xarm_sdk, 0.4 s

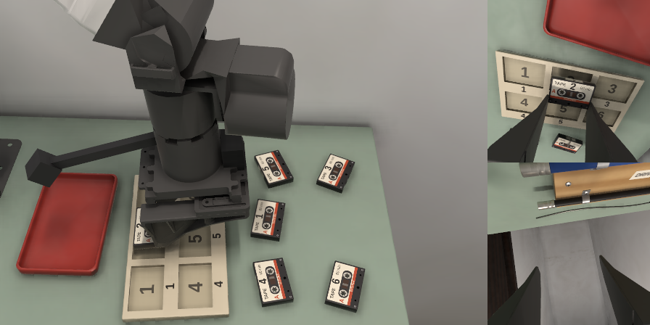R 357 -295 112, 86 14 -48, -16 99 0, 75. L 294 252 40, 8 0 -100, -8 100 0, 49. Camera 380 -94 519, 0 67 -74, 100 2 2
right.set_servo_cartesian([356.6, -295.1, 111.6, -179.7, 61.2, -170.2])
right.set_gripper_position(850)
left.set_servo_cartesian([294.2, 251.6, 40.3, -179.9, 4.3, -175.2])
left.set_gripper_position(556)

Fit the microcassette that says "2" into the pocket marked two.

left.set_servo_cartesian([291.1, 251.6, 36.1, -179.7, 4.9, -174.7])
left.set_gripper_position(531)
